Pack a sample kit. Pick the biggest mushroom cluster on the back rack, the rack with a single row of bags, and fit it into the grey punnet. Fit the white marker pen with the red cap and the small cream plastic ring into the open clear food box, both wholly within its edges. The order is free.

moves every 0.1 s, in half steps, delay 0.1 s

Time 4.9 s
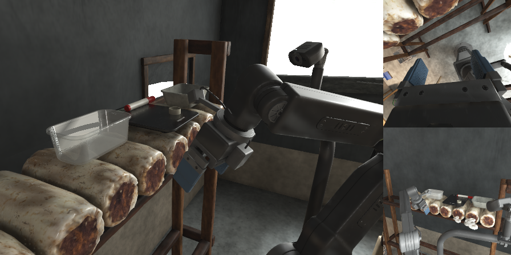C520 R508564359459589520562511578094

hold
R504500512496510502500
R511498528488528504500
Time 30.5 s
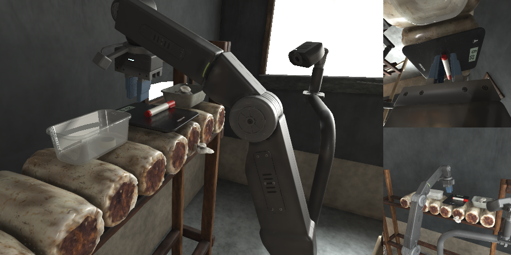C520 R472542411490599514410485541022

R545510565490504508500
R533508545494502506500
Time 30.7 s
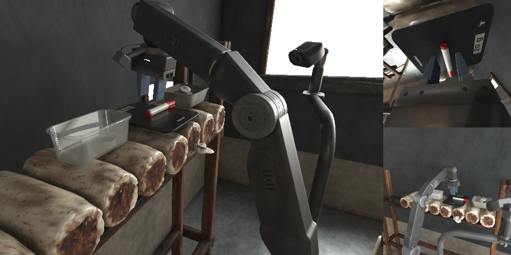C520 R478543420487599510412484544036

R518504524498502504500
hold
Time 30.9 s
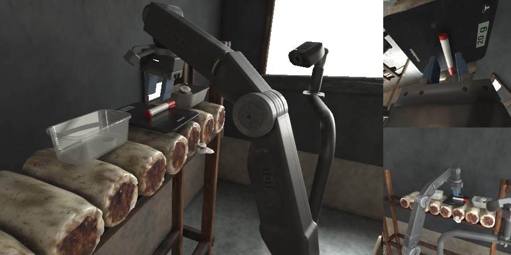C520 R481544423485599508412483545036

hold
hold
hold
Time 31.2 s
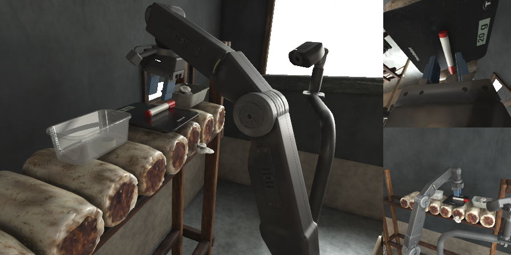C520 R482544424484598508413482545036

R496514502496498494497
R492530504494498488496
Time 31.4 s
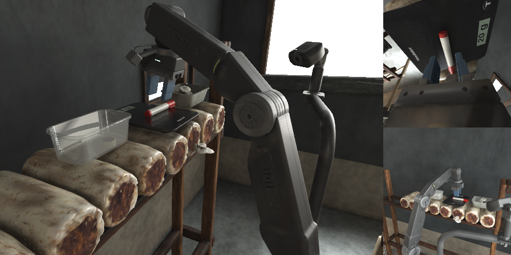C520 R482544424485599508412483545036

R492542504494498486500
R494542502494498490500
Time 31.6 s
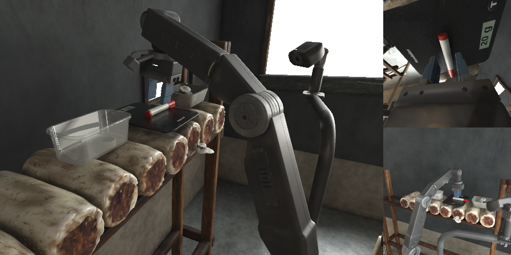C520 R481547424489599506411487545036

R494536502496498494496
R496528502
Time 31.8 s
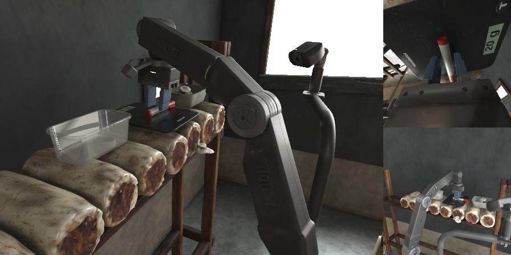C520 R480552425493600503411492544032

R500516500
hold
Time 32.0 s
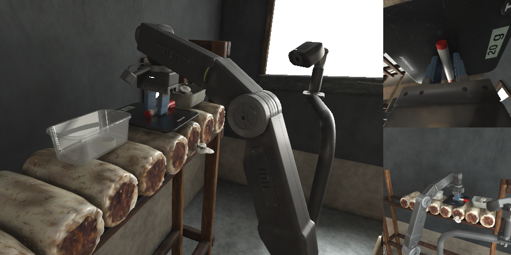C520 R480555425494600503410493544028

hold
R500500500500500500496
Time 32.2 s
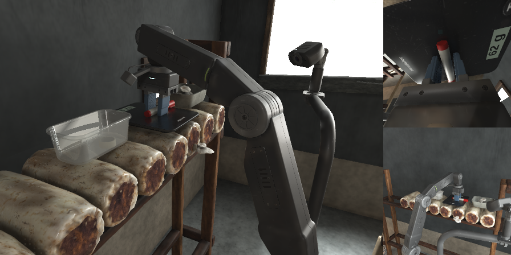C520 R480555425494600503410493544028

hold
R500500500500500500496
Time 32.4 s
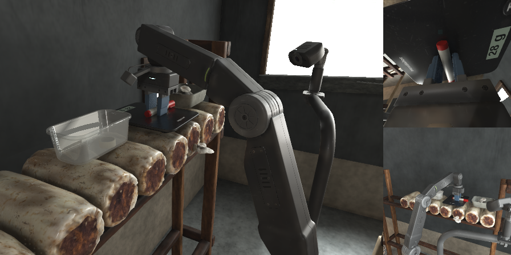C520 R480555425494600503410493544024

hold
R500498500500500500496
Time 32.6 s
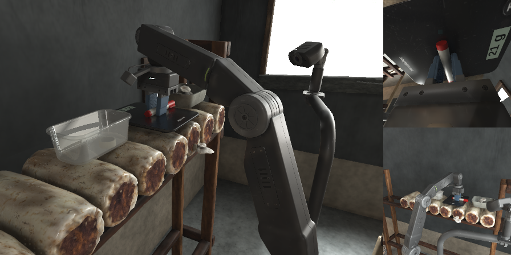C520 R480555425494600503410493544020

hold
R500500500500500500496
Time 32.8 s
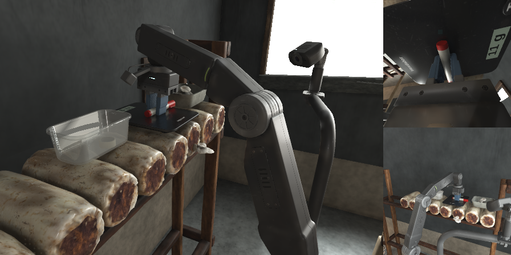C520 R480555425494600503410493544017

hold
R500500500500500500496
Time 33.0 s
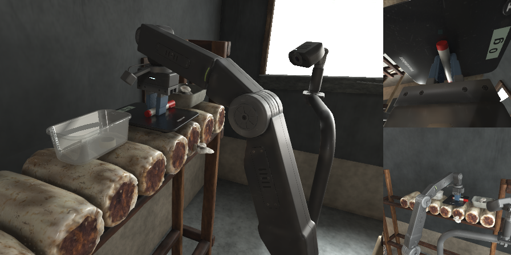C520 R480555425494600503410493544017

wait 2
R500490500
R496480496
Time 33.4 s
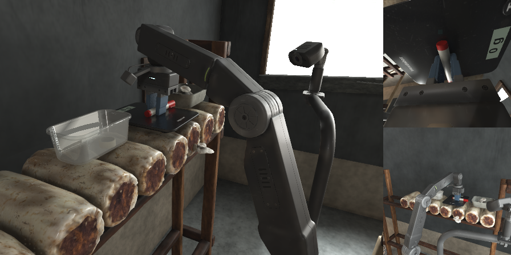C520 R480555425494600503410493544017

R484476480500498500500
R469472465502494502500
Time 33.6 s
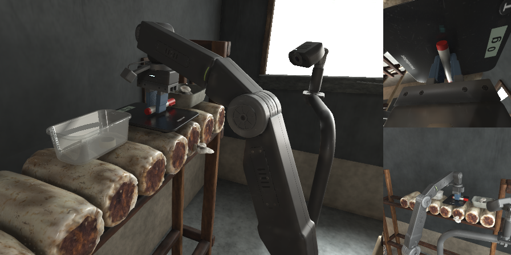C520 R480554425494600503410493544017

R463452455504492506500
R463438447504492508500
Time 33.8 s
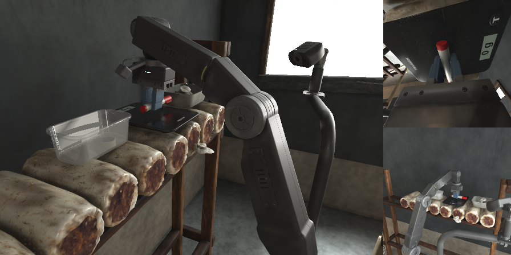C520 R476550421493600503410492542017

R459452433502492508500
R456476419
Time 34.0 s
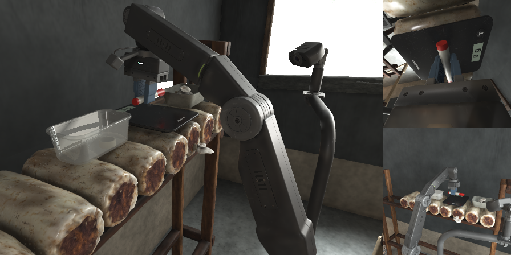C520 R472543415490599505409489539017

R456490411
R458496409
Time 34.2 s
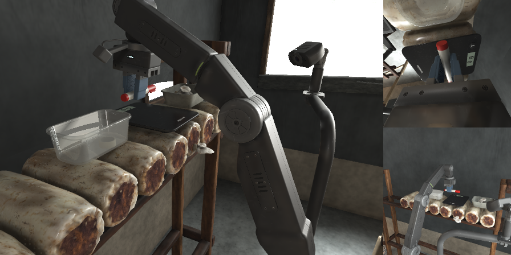C520 R467541407488599505408487537017

R456500409498500500500
R456500409
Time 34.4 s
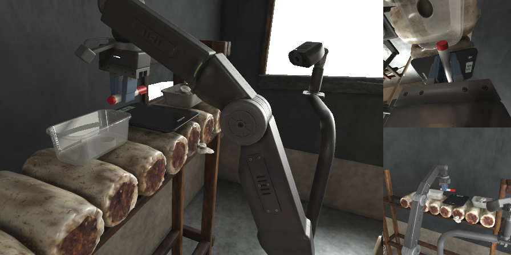C520 R464540399489599505408487537017

R458500411498500498500
R460500417
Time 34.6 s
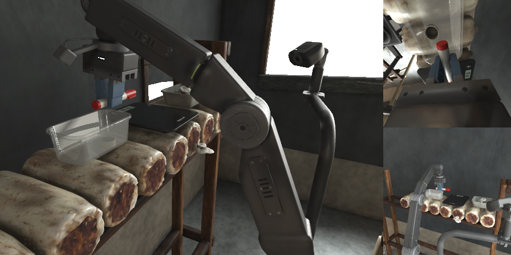C520 R458540387489599505408488537017

R467502433
R477500452
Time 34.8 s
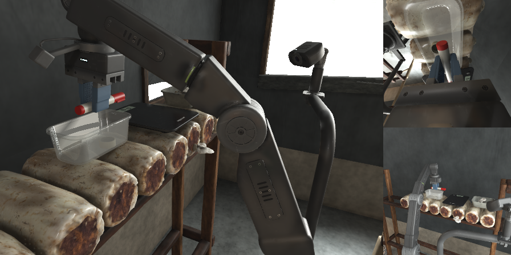C520 R454540378490599504408489538017

R488500476
hold
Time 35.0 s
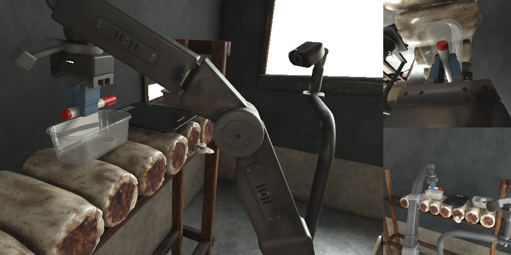C520 R452540373490599504408489538017

hold
hold
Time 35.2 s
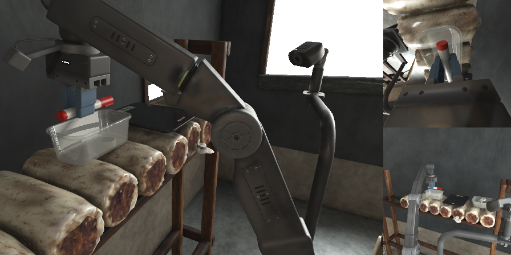C520 R450540371489599504408489538017

hold
R500522498500500496500
R498544496498500492500
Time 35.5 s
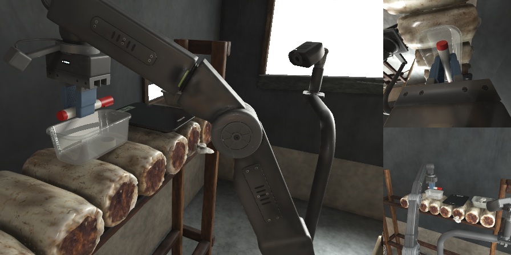C520 R451540371489599504408489538017

R496554498
R498552500498500498500
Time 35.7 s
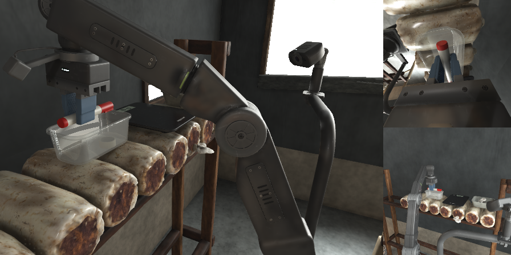C520 R450545371492600503408492538017

R500544500
R500536500
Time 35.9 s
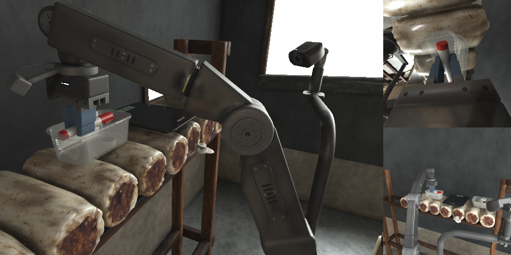C520 R450551371493600503408493538017

R500530500
R500526500
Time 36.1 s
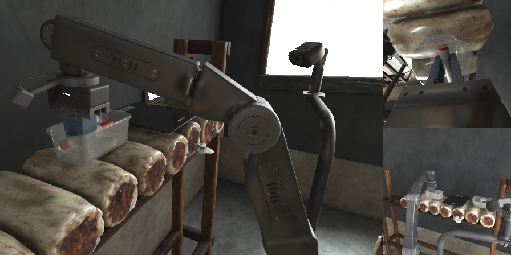C520 R450555371493600502408493538017

R500514500
R500504500
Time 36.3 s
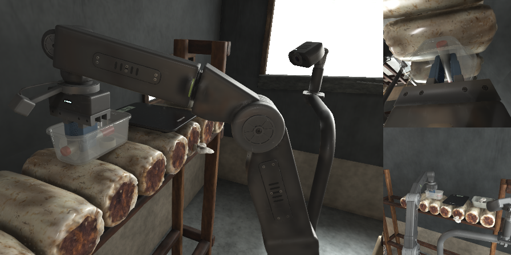C520 R450558371493600502408493538017

hold
hold
R500500500500500500510
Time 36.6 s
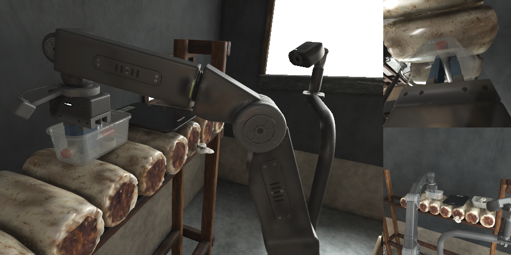C520 R450558371493600502408493538017

R500500500500500500507
hold
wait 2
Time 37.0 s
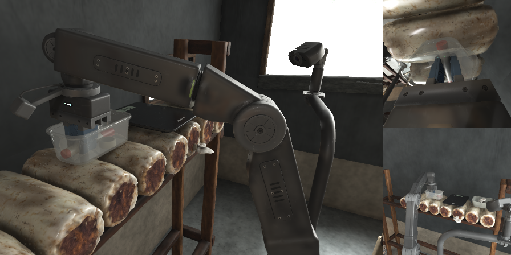C520 R450558371493600502408493538017

hold
R500484500
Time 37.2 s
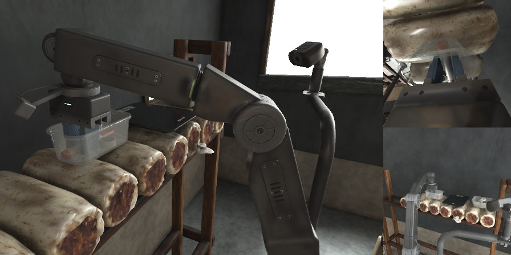C520 R450558371493600502408493538024

R500458500
R504432500502500504510
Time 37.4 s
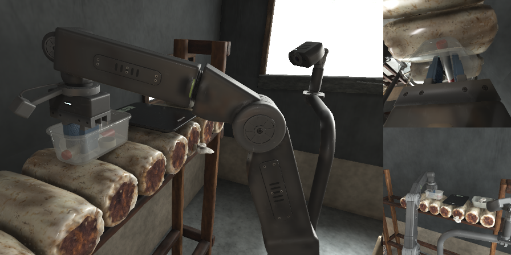C520 R450557371493600502408493538024

R512414498502498512500
R526418493504498520534
